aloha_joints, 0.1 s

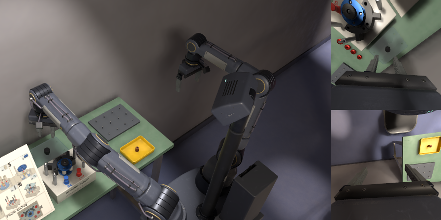R joints -27 5 -15 84 -18 95 11, 397 -243 256, 0 0 -100, 0 100 0, 110. L joints 17 43 25 44 -37 95 -48, 591 362 145, -1 0 -100, 72 70 -1, 42. Torso joints 433. Base. Camera -464 889 1479, 46 -54 -71, -67 -73 12
[0.305, 0.748, 0.435, 0.775, -0.641, 1.662, -0.834, 0.38, -0.471, 0.096, -0.262, 1.469, -0.320, 1.651, 0.197, 1.00, 0.433, 0.000, 0.000, 0.000]

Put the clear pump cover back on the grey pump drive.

[0.307, 0.788, 0.365, 0.821, -0.605, 1.551, -0.374, 0.38, -0.471, 0.095, -0.262, 1.468, -0.319, 1.653, 0.196, 1.00, 0.433, 0.000, 0.000, 0.000]
